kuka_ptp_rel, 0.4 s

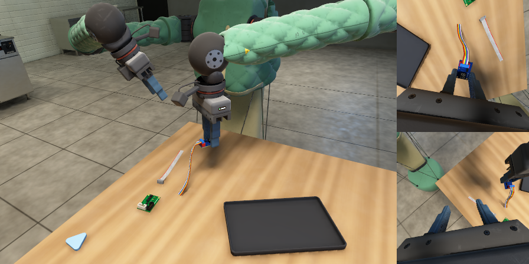R joints 93 12 -78 78 -62 96 -84, 760 178 193, -38 27 -88, 43 90 8, 61. L joints 119 55 -119 102 104 -82 12, 777 363 111, 0 0 -100, -51 -86 0, 27. Torso joints 483. Camera 1236 661 456, -69 -51 -51, -57 82 -4

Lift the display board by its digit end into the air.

R: PTP_REL {A1 -2.26, A2 -6.18, A3 2.59, A4 -14.52, A5 5.84, A6 -1.28, A7 4.13}
R: GRIP(42.6)
L: PTP_REL {A1 0.75, A2 -0.44, A3 2.22, A4 -0.63, A5 1.21, A6 -2.60, A7 -12.07}
L: GRIP(17.7)
